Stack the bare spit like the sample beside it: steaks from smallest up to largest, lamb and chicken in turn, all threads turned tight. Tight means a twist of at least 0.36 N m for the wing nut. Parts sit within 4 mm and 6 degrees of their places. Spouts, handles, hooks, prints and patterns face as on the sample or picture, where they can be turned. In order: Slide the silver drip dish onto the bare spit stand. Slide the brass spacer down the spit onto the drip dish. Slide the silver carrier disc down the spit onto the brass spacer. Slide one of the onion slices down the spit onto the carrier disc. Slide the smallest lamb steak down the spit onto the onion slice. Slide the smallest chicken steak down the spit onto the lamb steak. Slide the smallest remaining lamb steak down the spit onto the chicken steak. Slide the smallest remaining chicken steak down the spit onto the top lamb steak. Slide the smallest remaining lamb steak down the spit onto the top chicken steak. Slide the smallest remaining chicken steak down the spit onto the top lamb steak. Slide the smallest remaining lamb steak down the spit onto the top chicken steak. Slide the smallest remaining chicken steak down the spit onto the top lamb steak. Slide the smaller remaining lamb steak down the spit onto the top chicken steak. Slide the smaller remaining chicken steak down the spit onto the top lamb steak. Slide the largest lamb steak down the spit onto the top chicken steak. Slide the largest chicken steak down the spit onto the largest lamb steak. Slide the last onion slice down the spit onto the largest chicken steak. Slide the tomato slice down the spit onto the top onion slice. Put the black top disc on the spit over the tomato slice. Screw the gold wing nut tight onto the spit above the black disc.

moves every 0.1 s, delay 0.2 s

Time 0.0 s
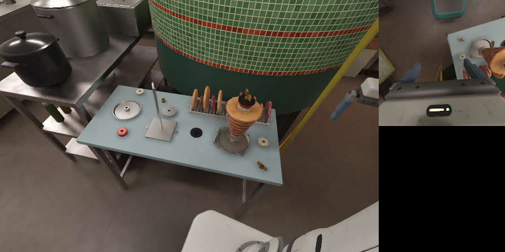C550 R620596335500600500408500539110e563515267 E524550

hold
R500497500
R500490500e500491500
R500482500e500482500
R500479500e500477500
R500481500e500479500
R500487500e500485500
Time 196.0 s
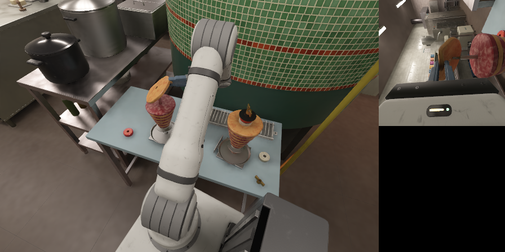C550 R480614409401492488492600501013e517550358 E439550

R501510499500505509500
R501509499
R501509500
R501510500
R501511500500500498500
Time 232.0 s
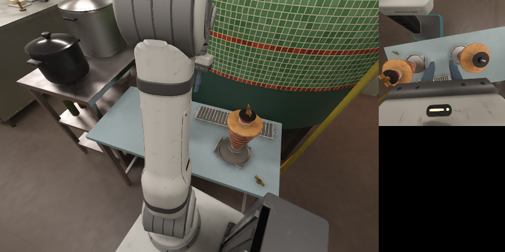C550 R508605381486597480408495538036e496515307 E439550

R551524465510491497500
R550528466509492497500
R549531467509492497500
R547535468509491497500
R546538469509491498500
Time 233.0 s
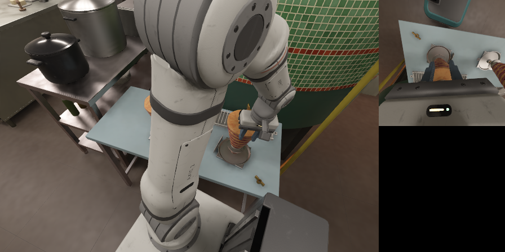C550 R560640346494599514400493505036e511516300 E439550

R534550480509492497500
R530550482508492497500
R526551485508493498500
R522553489508493498500
R518554493507494498500
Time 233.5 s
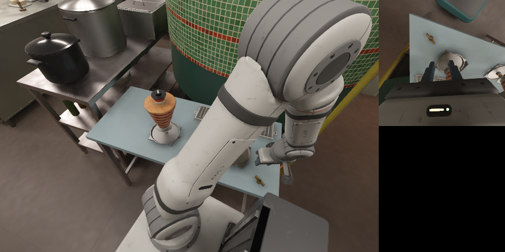C550 R576663336494596528400497491036e541528303 E439550

R511548497505495498500
R505537501503497498500
R502520502
R500507501
R500500500
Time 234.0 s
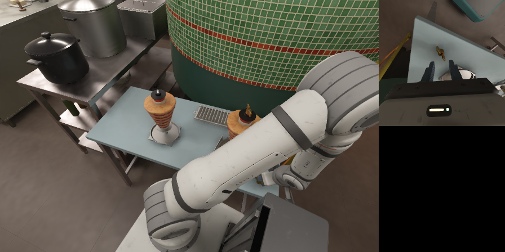C550 R582687334494593537402500482036e561544305 E439550

hold
hold
hold
R499507502500501500500
R499514503500502500500
R499519504500502500500
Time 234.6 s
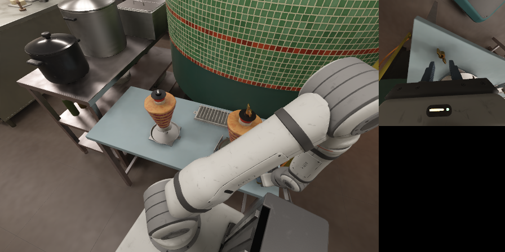C550 R583688335494593537401501483036e562545306 E439550

R500519504
R499516503
R500511502500500500473
R500506501
R500503501
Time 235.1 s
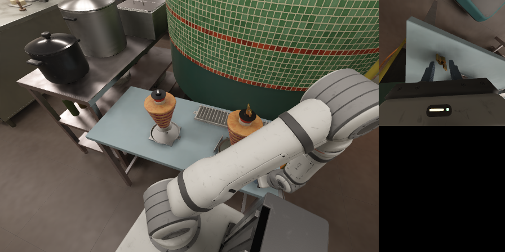C550 R582697336495593537401501485036e567552309 E439550

hold
hold
hold
hold
hold
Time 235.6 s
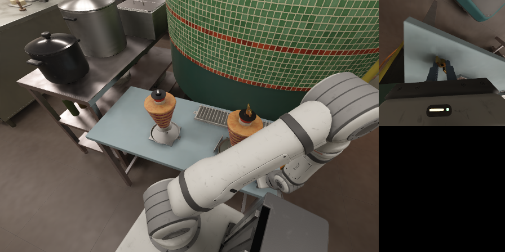C550 R582698337495593537401501485018e567553309 E439550

R499487500
R499471500
R498454500
R497444500
R493439501
R488438502
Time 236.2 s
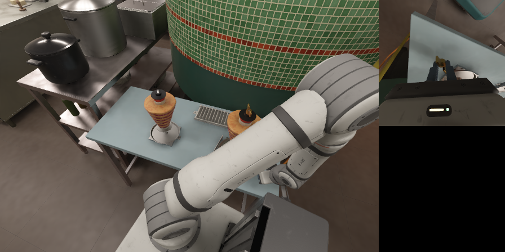C550 R581677337495593537401501485018e555539305 E439550

R483440503
R478442504
R472445507
R467448510
R461453514501499501500
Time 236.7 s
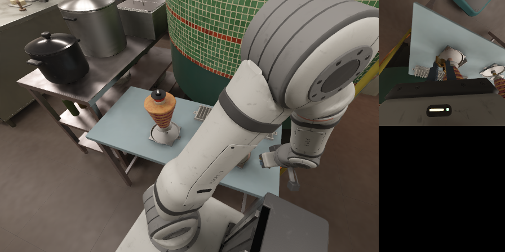C550 R570647339495593537401501485018e524519298 E439550

R457457517501498502500
R454462520500496503500
R451467522500495503500
R449472525500494503500
R448475528499494503500
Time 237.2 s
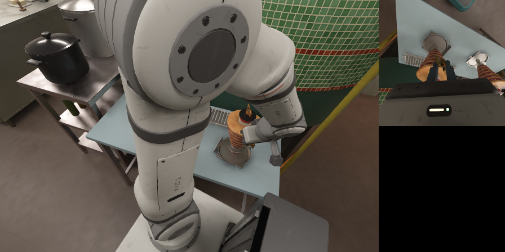C550 R548628347491593536402498480018e495513287 E439550

R447479530498494503500
R447483532498495503500
R447486534498495502500
R448488536499495501500
R448491538499496501500
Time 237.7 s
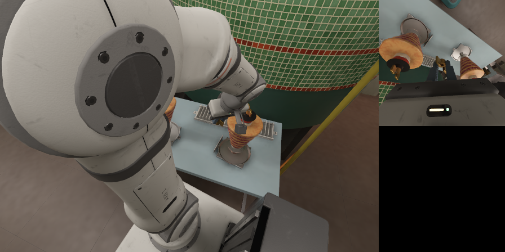C550 R521617362485594531404494471018e487513279 E439550

R449493539499497500500
R449495540500497499500
R450497541501497499500
R450499542502498499500
R451502543503499499500
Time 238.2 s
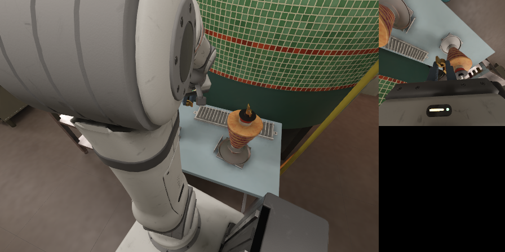C550 R495614381486595528406496465018e491513285 E439550

R452504544504500499500
R454506543504500499500
R462509536504500500500
R473511526
R485508513
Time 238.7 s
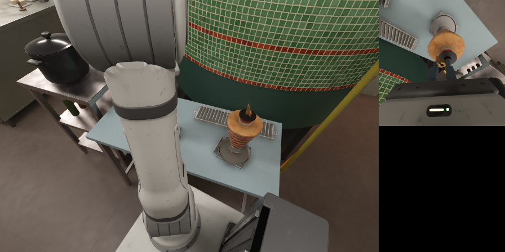C550 R471616402489594533406501465018e488514303 E439550

hold
R499501501
hold
hold
hold
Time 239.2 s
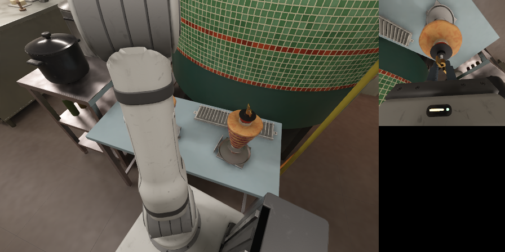C550 R468618405488593534406501465018e487515307 E439550

R500503500
R500505500501500501500
R500506500
R501505500
R500504500
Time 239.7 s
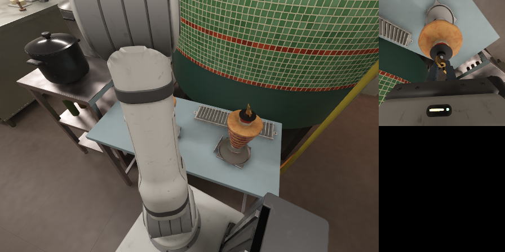C550 R468620405487593535406500465018e487515308 E439550

R500504500500502500500
R500502500500513500500
R500500500500523500500
R500499500500528500500
R500500500500529500500
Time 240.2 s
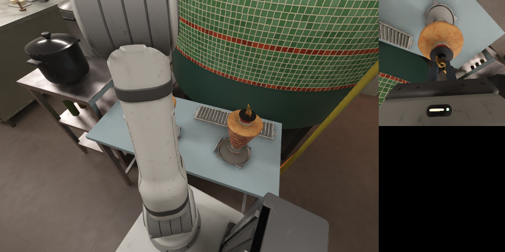C550 R468621405495593537401500487018e486516309 E439550

R500500500500530500500
R500500500500530500500
R500499500500530500500
R501500500500530500500
R500500500500530500500
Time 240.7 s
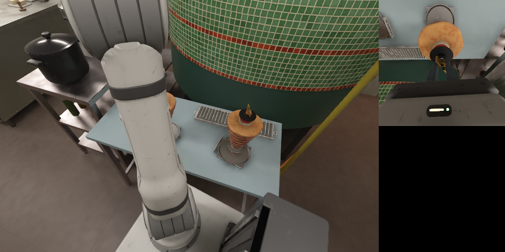C550 R468621406514593535406501535018e482517311 E439550

R500500499500530500500
R500500499500530500500
R500500500500530501500
R500500500500529501500
R500500499500529500500
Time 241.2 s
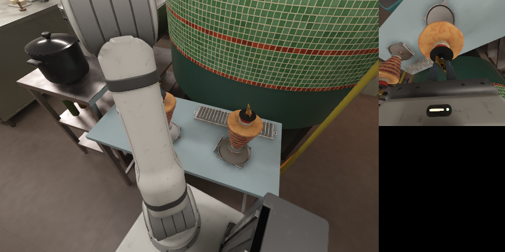C550 R468621405530593522439501579018e478519318 E439550

R500500499500529500500
R500500499500530500500
R500500499500530500500
R500500499500529500500
R500500499500529500500
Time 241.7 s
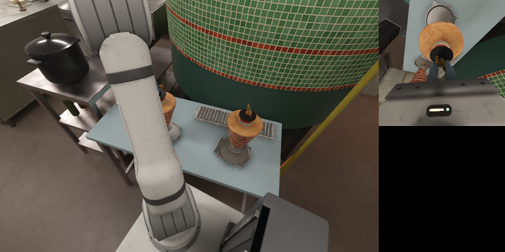C550 R468621405537593503489501599018e475523327 E439550

R500500499500527500500
R500500500500517500500
hold
hold
R500498500500500500534
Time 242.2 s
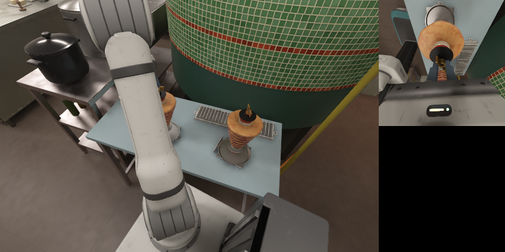C550 R468621405536593490525501597018e474527333 E439550

hold
hold
hold
R500500500
hold
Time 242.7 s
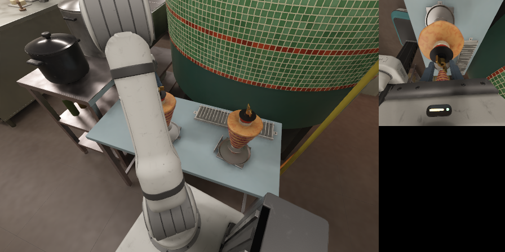C550 R468621405536593490526501597047e474526333 E439550

hold
hold
R500501500503500510500
R499503500506500520500
R500503499507500525500
R499502500506500524500
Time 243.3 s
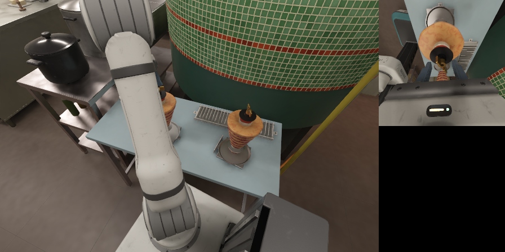C550 R468622405523597493525501597052e478524329 E439550

R499501501504500515500
hold
hold
R499500500500500500500
R500500499
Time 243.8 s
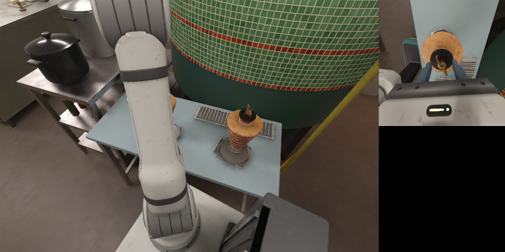C550 R468622405500600500525500597052e483521325 E439550

R501500496
R502500493500499500500
R511500489500492500500
R520499485500484500500
R519499482500480500500
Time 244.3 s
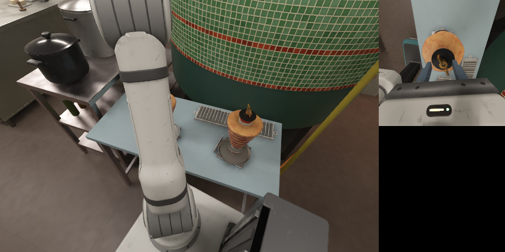C550 R469623403500600500523500597052e484520323 E439550

R511500480500479500500
R500500481500479500500
R492500483500479500500
R484500489500479500500
R480500495499479500500
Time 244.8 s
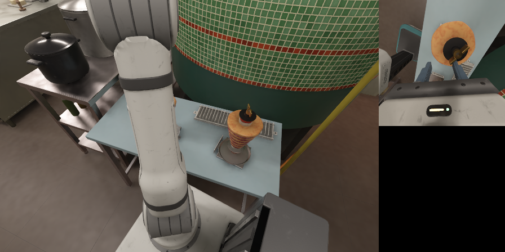C550 R473623393500600500483500598052e486517314 E439550

R481500503499479500500
R484500511500479500500
R492500518500479500500
R500500523500479500500
R510500526500479500500
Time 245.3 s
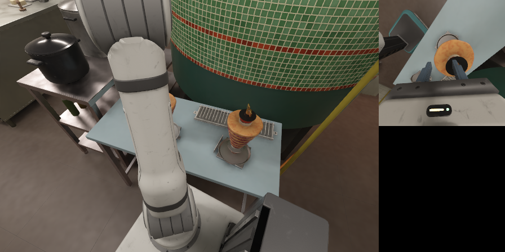C550 R466623395500600500450500587052e483519318 E439550

R517500526500479500500
R523500521500479500500
R526500515500479500500
R525500506501479500500
R522500497501480500500
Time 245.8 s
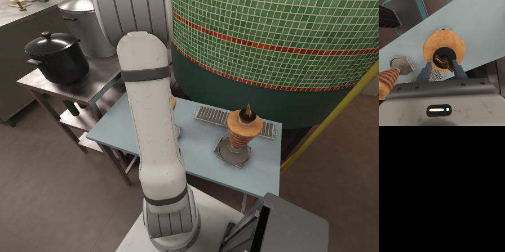C550 R473623406500600499421501561052e485522326 E439550

R515500488500480500500
R509500483500479500500
R500500480500479500500
R493500480500479500500
R486500486500479500500
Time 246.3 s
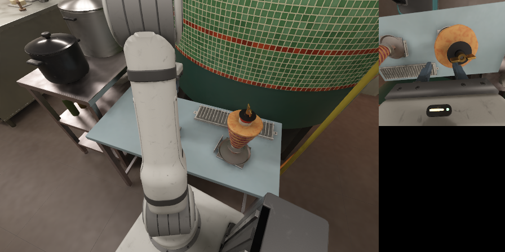C550 R481623403500600500404500527052e488520321 E439550

R482500495500479499500
R480500506500479499500
R480500514499479500500
R483500522499479501500
R487500528500479501500
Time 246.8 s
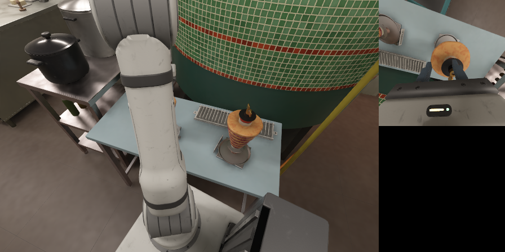C550 R472623401500600500401500484052e485520321 E439550

R494500531500479500500
R502500529500480500500
R509501523501480500500
R515500515501479500500
R518500505500479500500
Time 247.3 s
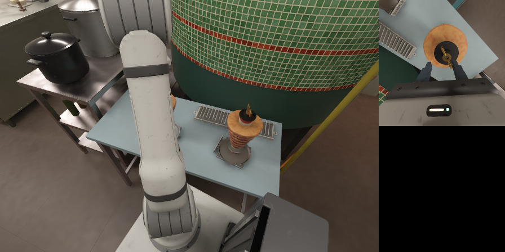C550 R470623414500600499413500451052e483525332 E439550

R519500497500479500500
R517500488500479500500
R512499483500479500500
R503499481500479500500
R494500482500479500500
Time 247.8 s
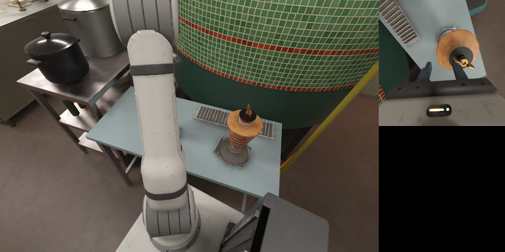C550 R478623413500600499438499422052e487524330 E439550

R483500486500479499500
R476500490500479499500
R471500498500479500500
R469500505500479500500
R471500512500480500500
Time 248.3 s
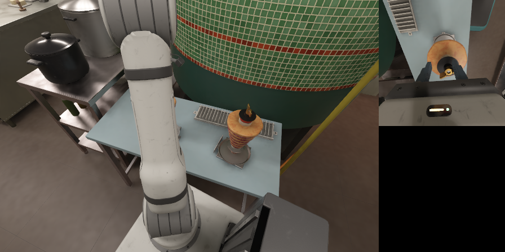C550 R471623406500600500472500404052e483522326 E439550

R477500516500480501500
R487501519500479501500
R497500520500479500500
R506500518500479500500
R514500514500480500500
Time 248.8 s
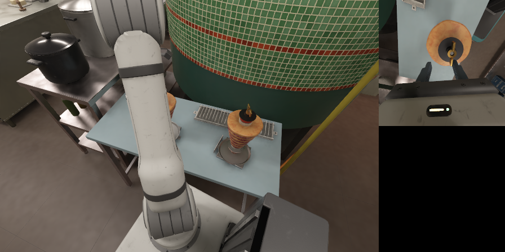C550 R460623415500600500515499401052e479526333 E439550

R519500507500480500500
R521500500500479500500
R517500491500479500500
R511500483500479500500
R502499477501479500500
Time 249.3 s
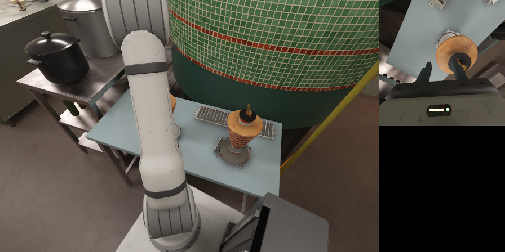C550 R469623417500600499550499414052e482526334 E439550

R494500474500479500500
R486500474500479500500
R482500477500480500500
R492500487500488500500
R505500497499496500460
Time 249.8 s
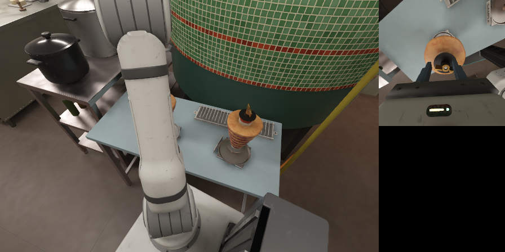C550 R466624406500600500577500436052e482522325 E439550

R511500504499500500460
R508500505500500500460
R504500503500500500462
hold
hold
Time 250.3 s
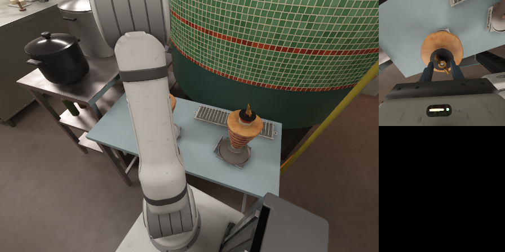C550 R468623405500600500582500442028e483522325 E439550

hold
hold
hold
R500500500500522500500
R500500500500543500500
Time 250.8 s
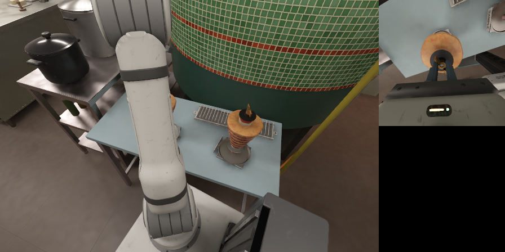C550 R468624405500600500582500442018e483522325 E439550

R500500500500552500500
R500500500500553500500
R500500500500553500500
R500500500500553500500
R500500500500553500500
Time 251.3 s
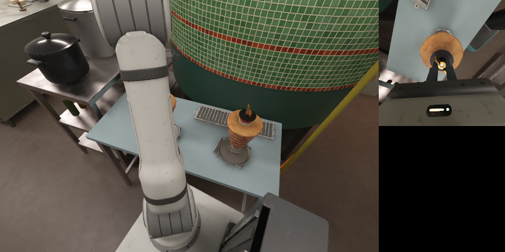C550 R468624405500600500507500400018e483522325 E439550

R500500500500552500500
R500500500500552500500
R500500500500549500500
R500500500500532500500
hold
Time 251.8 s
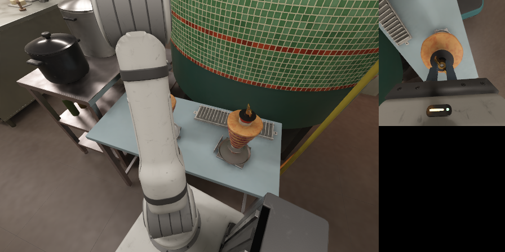C550 R468624405500600500423500436018e483522325 E439550

hold
hold
R500500500500512500500
R500500500500520500500
R500500500500516500500
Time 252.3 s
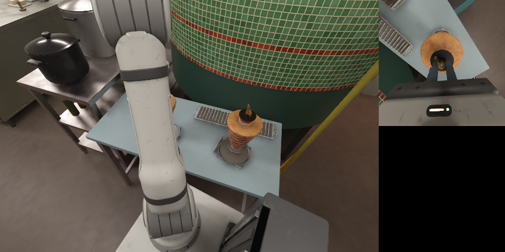C550 R468624405500600500415500448018e483522325 E439550

hold
hold
R500500500500503500531
R500500500500502500500
hold
